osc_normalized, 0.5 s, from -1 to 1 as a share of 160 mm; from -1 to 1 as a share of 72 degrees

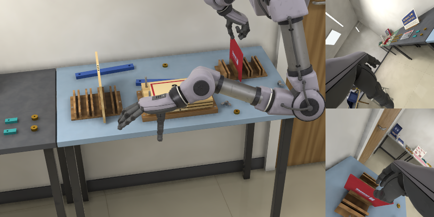R 11 -413 181, 0 0 -100, -100 -10 0, 17, tips 15 31 124, 22 63 126, 5 63 125, -11 40 66, -27 38 59. L 432 342 310, 41 23 -89, -91 21 -36, 96, tips 15 12 123, 26 -105 124, 5 -106 125, -16 -106 122, -40 -102 103. Base. Camera 428 1551 1264, -4 -81 -59, -100 7 -3

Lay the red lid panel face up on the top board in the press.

[-0.012, -0.007, -0.116, 0.000, 0.000, 0.000, 0.64, 0.000, 0.000, 0.000, 0.000, 0.000, 0.000, 0.000, 0.000, 0.000, 0.000, 0.000, 0.000, 0.000, 0.000, 0.000, 0.000, 0.000, 0.000, 0.000, 0.000, 0.000, -1.00, 0.000, 0.000, 0.000, 0.000, 0.000, 0.000, 0.000, 0.000, 0.000, 0.000, 0.000, 0.000, 0.000, 0.000, 0.000, 0.000, 0.000, 0.000]
